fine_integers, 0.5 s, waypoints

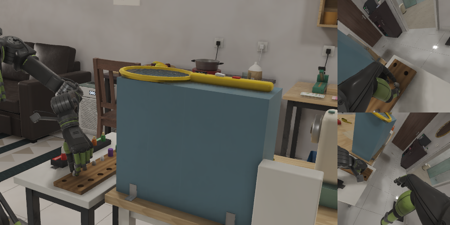R 482 -125 287, 0 0 -100, 100 0 0, 96, tips 15 -12 123, 21 106 124, 4 106 125, -13 107 122, -28 104 102. L 618 58 30, 1 -1 -100, -97 24 -1, 7, tips 15 -30 123, 16 -61 125, 7 -43 73, -10 -40 65, -21 -39 59. Base. Camera 1472 -647 538, -55 79 -27, 81 58 4
48228,-12464,28741,-22206,-22208,30,9600,1492,-1204,12306,2112,10566,12424,394,10633,12532,-1256,10669,12162,-2816,10436,10223,61814,5841,3011,-19351,24729,-181,678,1520,-3037,12345,1557,-6113,12474,659,-4318,7340,-958,-4036,6533,-2149,-3902,5894,0,0,0

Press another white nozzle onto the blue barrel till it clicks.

48242,-12484,28732,-22206,-22205,27,9600,1492,-1200,12307,2112,10562,12425,393,10631,12533,-1256,10666,12164,-2816,10434,10224,61818,5822,3044,-19352,24727,-183,0,1537,-3727,12439,1663,-5488,12556,658,-4320,7413,-958,-4036,6604,-2060,-3896,5961,19,0,0
